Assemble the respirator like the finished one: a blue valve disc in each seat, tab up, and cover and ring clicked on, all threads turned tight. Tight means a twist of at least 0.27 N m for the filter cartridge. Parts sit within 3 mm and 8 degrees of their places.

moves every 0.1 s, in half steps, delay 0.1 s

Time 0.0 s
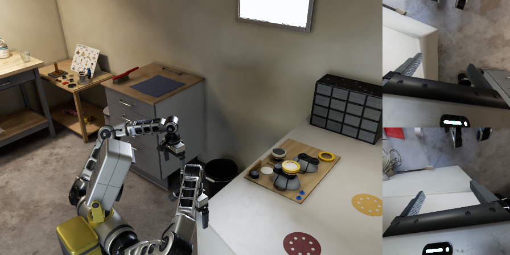C530 R496744501500600500436500577110e482708432 L473741583500600500436500577110e402700587

hold
R500496500 L500496500
R500488500e500488500 L500488500e500488500
R500476500e500474500 L500476500e500474500
R500466500e500464500 L500466500e500464500
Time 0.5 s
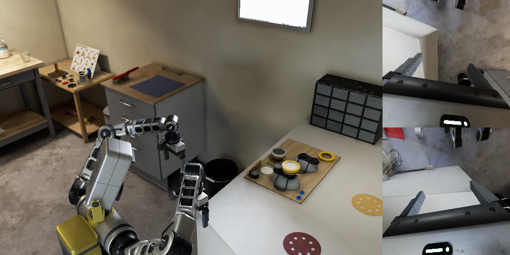C530 R496743501500600500436500577110e482707433 L473740583500600500436500577110e402699587

R500456500e500460502 L500456500e500460500
R500450500e498456502 L500450500e500458498
R500452500e498456502 L500452500e500458498
R500458500e500458500 L500458500e500460500
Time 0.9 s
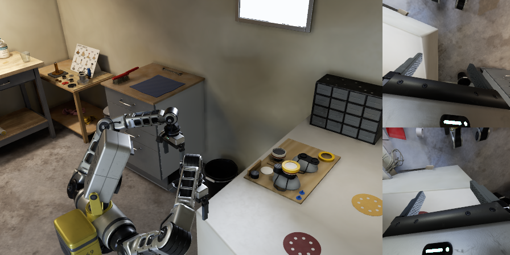C530 R496732501500600500436500577110e482698433 L473729583500600500436500577110e402690587

R500460500e500460500 L500460500e500460500
R500460500e500460500 L500460500e500460500
R500460500e500460500 L500458500e500460500
R500462500e500460500 L500462500e500460500
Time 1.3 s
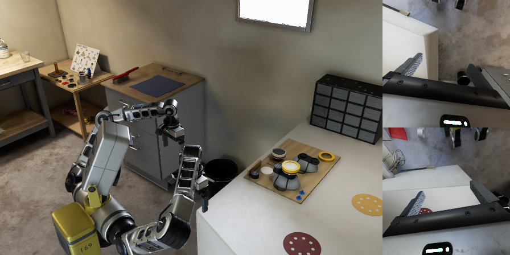C530 R496723501500600500436500577110e482689433 L473720583500600500436500577110e403681587

R500462500e500462500 L500464500e500460500
R500460500e500462500 L500462500e500460500
R500460500e500462500 L500460500e500460500
R500464500e500462500 L500462500e500460502
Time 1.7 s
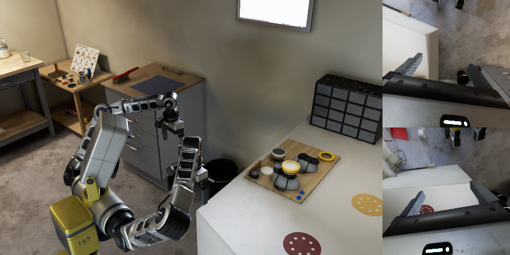C530 R496715501500600500436500577110e482680433 L473712583500600500436500577110e403672587

R500462500e500460500 L500460500e500460500
R500462500e500460500 L500462500e500460500
R500460500e500460500 L500460500e500460500
R500464500e502462498 L500464500e500460502
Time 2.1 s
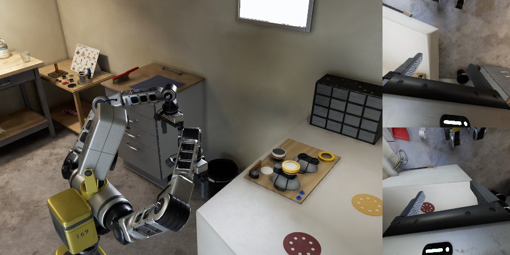C530 R496706501500600500436500577110e482671433 L473703583500600500436500577110e403663587

R500472500e503464497 L500474500e497462503
R500486500e502478498 L500486500e499476504
hold
hold
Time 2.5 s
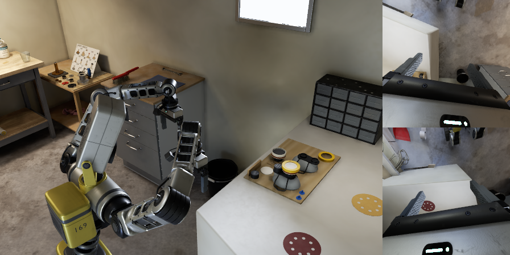C530 R496701501500600500436500577110e482664432 L473698583500600500436500577110e402656587

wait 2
R500498500
B500500501
B500500506
B500500513
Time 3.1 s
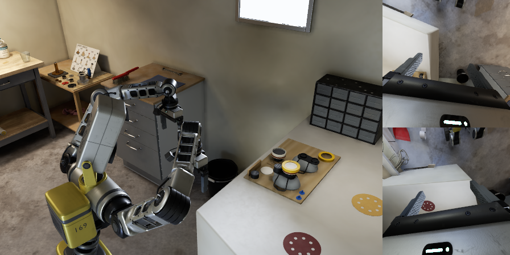C530 R496701501500600500436500577110e483664433 L473698583500600500436500577110e402656587

B500500521
L500500502 B500500528
B500500534
R500500502 B500500541
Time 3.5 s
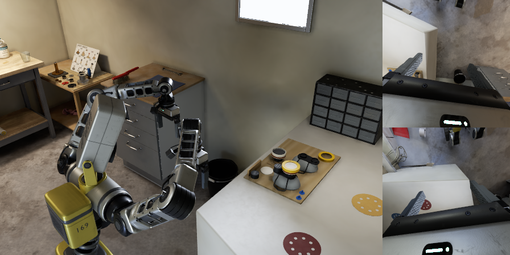C530 R496701507500600500432500573110e487664438 L468698588500600500431500573110e397656588

B500500547
B500500553
B500500558
L498500500 B500500563
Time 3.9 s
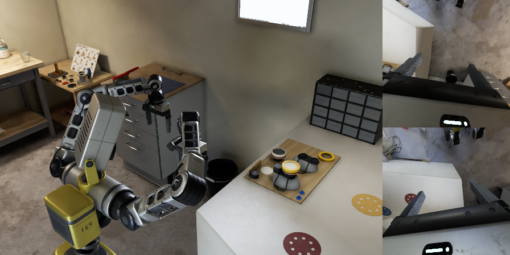C530 R494701522500600500422500562110e495664452 L455698597500600500422500562110e385656587

B500500568
L498498502 B500500572
B500500575
B500500577
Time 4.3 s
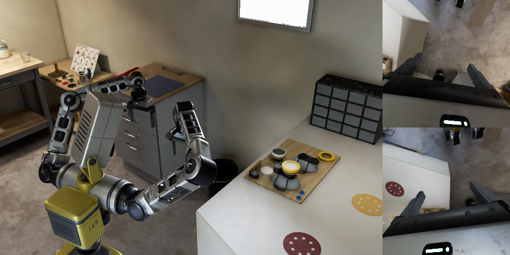C530 R488701542500600500411500545110e503664474 L434698608500600500411500545110e368656583

B500500579
B500500581
B500500582
R498500502 B500500583
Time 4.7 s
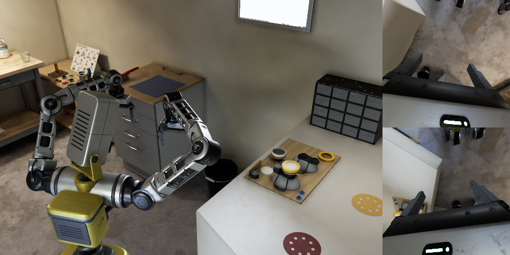C530 R476701563500600500402500522110e507664501 L407698614500600500402500522110e349656574

B500500582
B500500580
B500500578
B500500577
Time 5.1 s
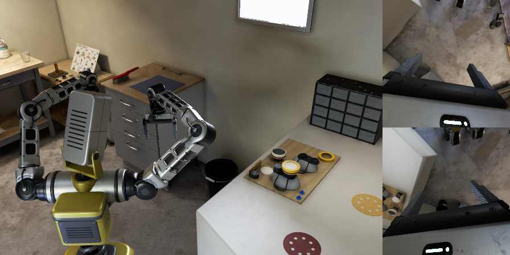C530 R458701582500600500400500497110e504664529 L379698614500600500400500496110e332656560

B500500574
B500500570
R502500498 B500500565
L502500500 B500500561
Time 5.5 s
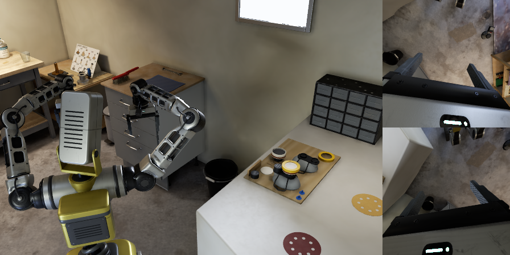C530 R438701594500600500403500474110e495664554 L354698607500600500404500474110e321656544

B500500556
B500500550
B500500544
B500500538
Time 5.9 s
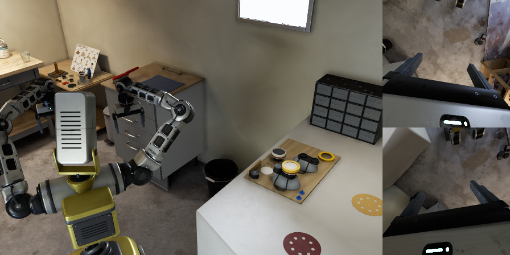C530 R422701600500600500410500457110e485664570 L337698599500600500410500457110e315656531

B500500531
L502500500 B500500524
R502500500 B500500517
B500500510
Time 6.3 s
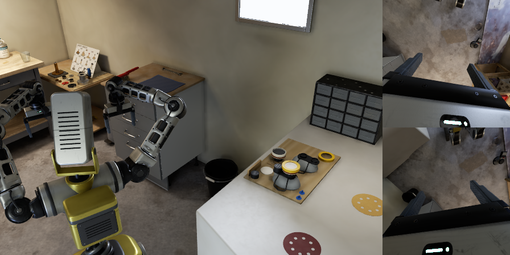C530 R412701603500600500414500448110e478664579 L328698592500600500414500448110e313656523

hold
B503500497
B507500492
R500500502 B512500488
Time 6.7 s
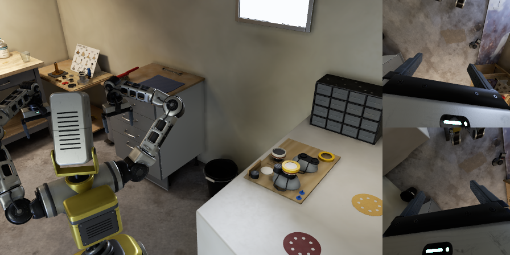C530 R411701603500600500415500447110e477664581 L326697591500600500415500447110e312656522

B517500484
L500500502 B522500479
R502500500 B526499475
L502502502 B530499470
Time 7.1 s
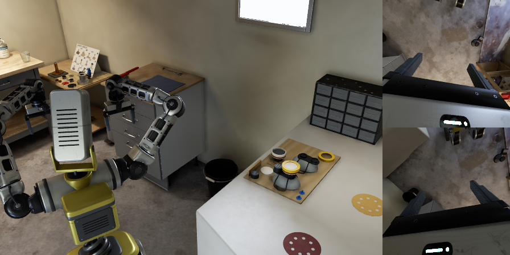C530 R412701608500600500413500451110e477664582 L327697601500600500413500451110e310656532

B534499466
B537499462
B541498458
B545498455
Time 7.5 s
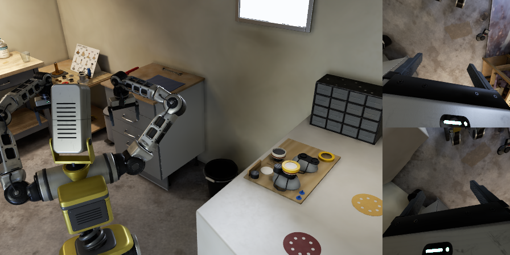C530 R416701619500600500408500461110e478664586 L331698620500600500408500461110e306656554

L502500502 B549498451
B553498448
B556497444
B558496441
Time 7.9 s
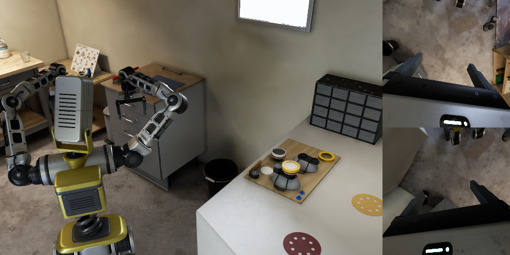C530 R423701633500600500403500475110e479664592 L339698648500600500403500475110e305656586

B560496439
B563497437
B566496434
B568496432
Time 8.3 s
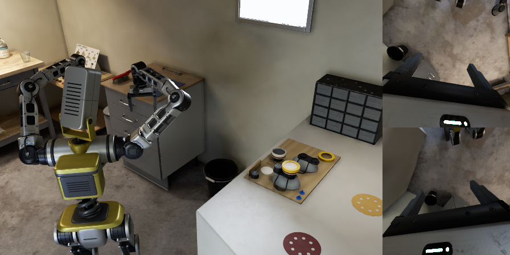C530 R433701648500600500400500491110e482664599 L353698676500600500400500491110e310656625

B569496431
B570495429
B572495428
B573495427
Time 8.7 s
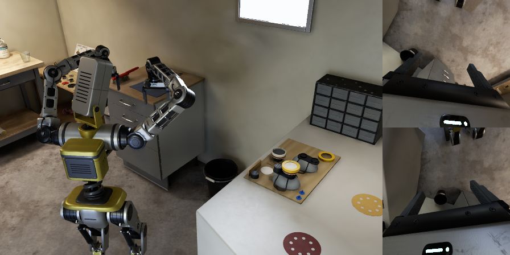C530 R451701666500600500401500515110e487664606 L380698712500600500401500515110e325656668

L502500500 B573495426
B573495426
B573495426
B573495427
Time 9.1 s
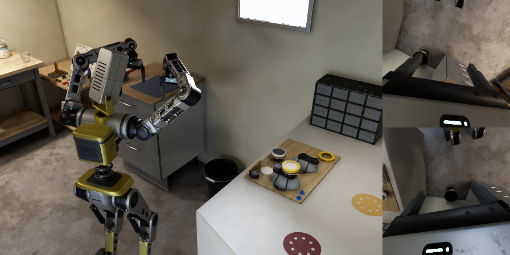C530 R473701678500600500407500537110e494664611 L414698740500600500407500537110e350656710

B573495427
B572495428
B570495429
R500500498 B569496431
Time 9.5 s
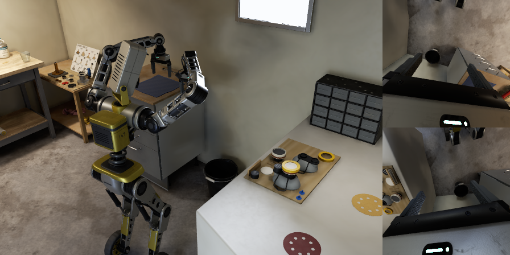C530 R496701685500600500418500557110e502664616 L453698759500600500418500557110e384656744

B567496432
B565496434
B563496436
B561497439
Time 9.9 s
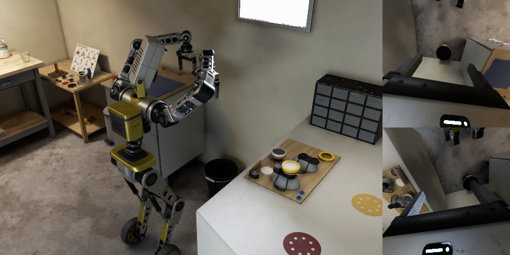C530 R519701687500600500432500573110e510664618 L492698768500600500432500573110e421656768

B559497441
B556497444
B552497448
B548498451
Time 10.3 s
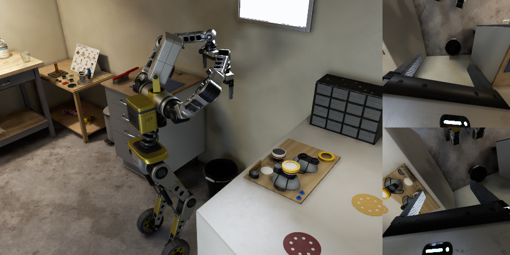C530 R539701685500600500446500584110e517664618 L527698769500600500446500584110e457656782

B545498454
B542498458
L500500500 B538499462
R500500500 B534499466
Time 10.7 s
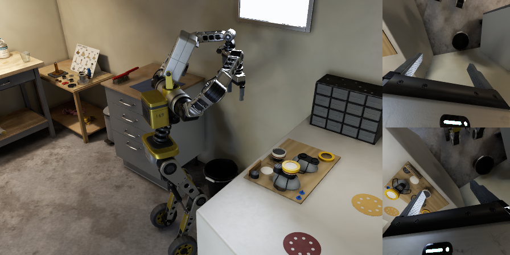C530 R554701680500600500459500591110e522664618 L554698765500600500459500591110e487656788

B530499470
B526500475
B521500479
L498500502 B516500483
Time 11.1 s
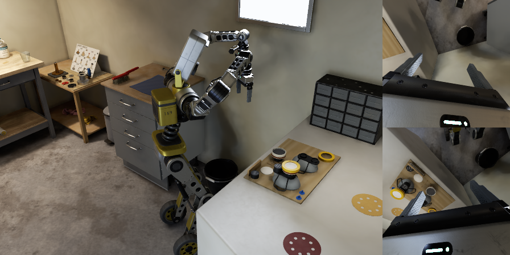C530 R563701676500600500468500595110e526664617 L572698761500600500468500595110e507656790

B512500488
R500500500 L498498502 B508500492
hold
hold
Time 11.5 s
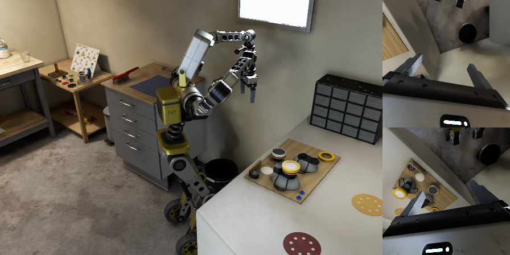C530 R567701674500600500472500596110e528664617 L579698759500600500472500596110e515656791

hold
B500500498
B501500490
B501500478
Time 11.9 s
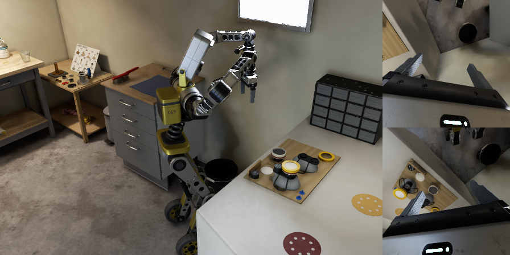C530 R567701674500600500472500596110e527664617 L579698759500600500472500596110e515656791

L500500498 B500500467
R498500498 B500500456
R498500498 B500500447
L500500498 B500500439
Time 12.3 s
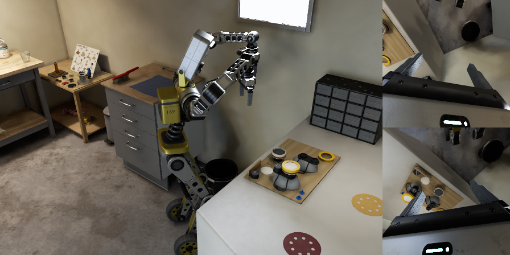C530 R563701666500600500481500598110e518664612 L582698749500600500481500598110e523656787

B500500433
B500500428
B500500425
B500500424
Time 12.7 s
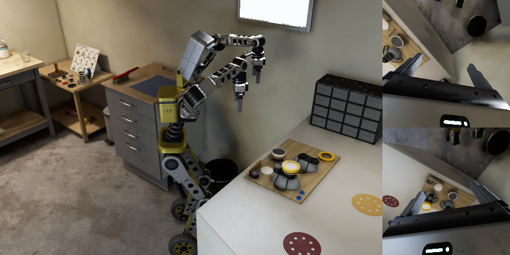C530 R551701649500600500502500600110e496664606 L587698726500600500501500600110e536656775

R498500500 B500500425
B500500428
L500500500 B500500433
B500500439
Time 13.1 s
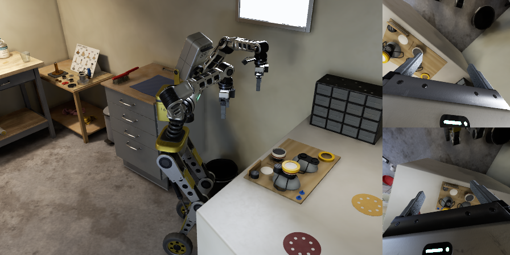C530 R533701633500600500525500597110e469664604 L586698700500600500524500597110e548656760

R502500500 B500500447
B500500456
B500500467
B500500478
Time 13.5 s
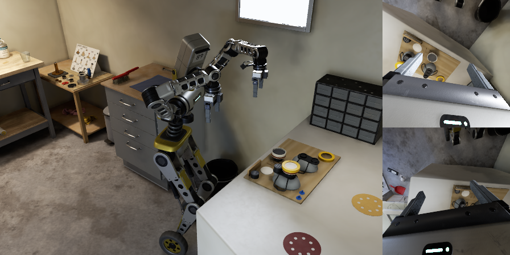C530 R518701625500600500540500591110e451664606 L582698682500600500540500592110e554656747

L502500502 B500500489
R502500502 B506500501
L502500502 B519500511
R506500499 B532500517
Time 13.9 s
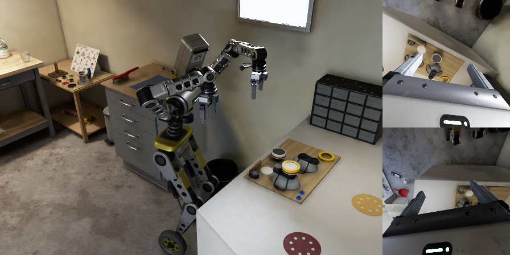C530 R515701623500600500544500590110e447664607 L581697678500600500544500590110e556656744

B536501518
B527501513
B512500506
B501500506
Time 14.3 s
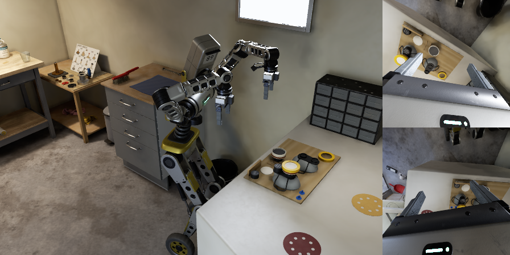C530 R533701619500600500540500592110e465664601 L596698677500600500539500592110e567656742

B497500514
B498500525
B500500535
L502500502 B501500544
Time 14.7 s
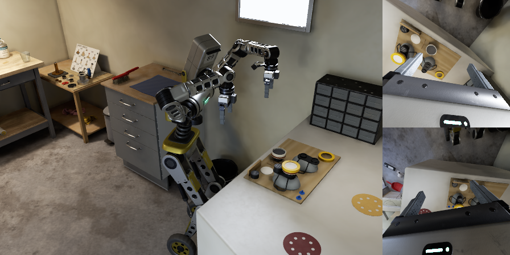C530 R535701621500600500537500593110e470664600 L596697680500600500537500593110e566656746

B500500552
R502500502 B500500559
B500500565
B500500570
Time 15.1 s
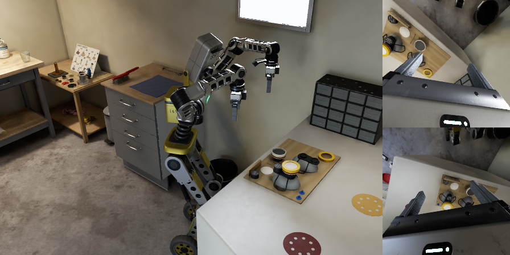C530 R550701630500600500521500598110e488664598 L600697699500600500520500598110e559656757

B500500574
R500500500 L500500502 B500500577
B500500579
B500500579
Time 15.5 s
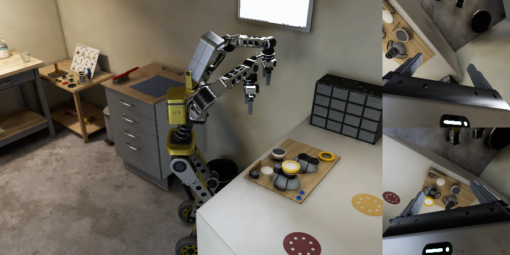C530 R566701646500600500498500600110e513664601 L599698725500600500498500600110e547656772

B500500577
B500500575
B500500571
B500500566
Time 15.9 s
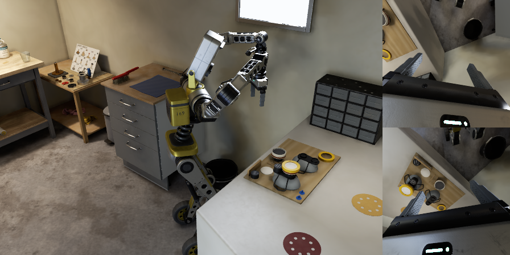C530 R578701664500600500477500597110e539664610 L594698748500600500477500597110e530656784

B500500560
B500500553
L500500498 B500500544
B500500536
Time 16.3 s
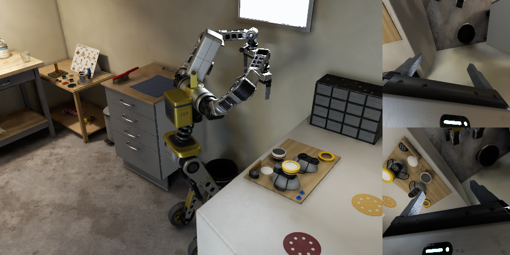C530 R586701684500600500456500590110e557664621 L583698770500600500456500590110e516656791

R500500498 B500500527
L500500498 B500500517
R498500498
hold
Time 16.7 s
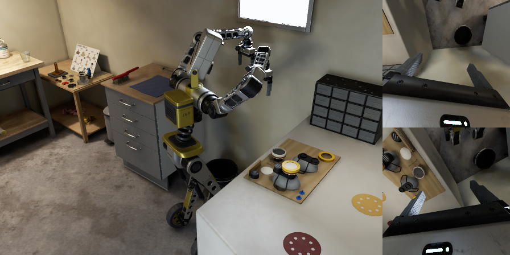C530 R588701693500600500449500586110e564664627 L578698778500600500449500586110e509656793

R500500498
hold
hold
R506508483
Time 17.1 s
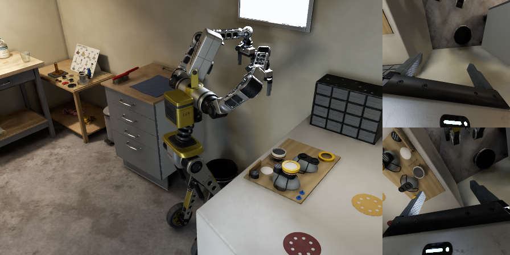C530 R588701693500600500449500586110e564664627 L578698777500600500449500586110e509656793

R512516464500502500500
R517526442500510500500
R523534427498518502500
R528540416498526502500e487556448
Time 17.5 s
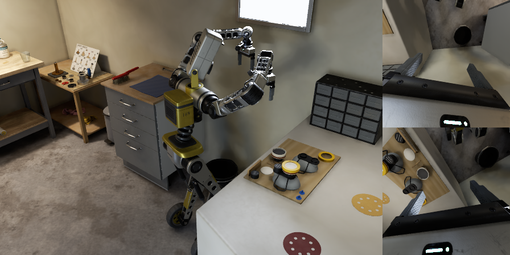C530 R591705683500600500453500588110e564670621 L578698777500600500449500586110e509656793

R531542409500530502488e471552446
R530542404500532502500e466550451
R530544404497534503478e462542459
R530544404497536503500e452520468
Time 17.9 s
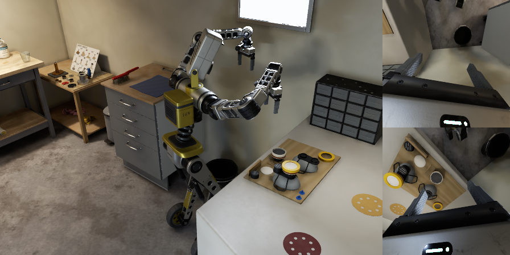C530 R598714663498600500475499597086e560683609 L578698777500600500449500586110e509656793

R530544404497536503487e439488480
R531542402498536502500e436466493
R531542400500538502488e453476497
R531542400500540502500e473496494
